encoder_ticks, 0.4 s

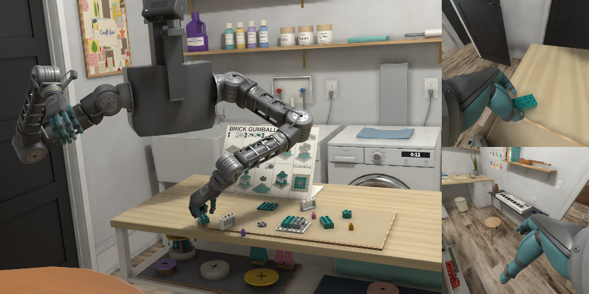R joints -12 60 52 135 83 -94 48, 380 -383 393, 11 41 -91, 97 -26 0, 96, tips 15 -12 123, 21 106 124, 4 106 125, -13 107 122. L joints 60 35 -92 105 97 -60 -24, 307 15 44, -42 14 -90, 8 99 12, 27, tips 15 -18 124, 15 -76 125, 6 -44 74, -10 -40 66. Torso joints 437. Base. Camera 1935 -416 645, -93 29 -21, 31 95 -7
1909,2734,2635,3588,2989,983,2597,96,15,-12,123,21,106,124,4,106,125,-13,107,122,2736,2446,1001,3242,3149,1366,1770,27,15,-18,124,15,-76,125,6,-44,74,-10,-40,66,437,0,0,2048

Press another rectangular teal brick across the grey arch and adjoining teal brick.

1909,2734,2635,3588,2989,984,2597,96,15,-12,123,21,106,124,4,106,125,-13,107,122,2709,2454,985,3251,3116,1397,1781,27,15,-18,124,15,-76,126,6,-44,75,-10,-40,66,437,0,0,2048
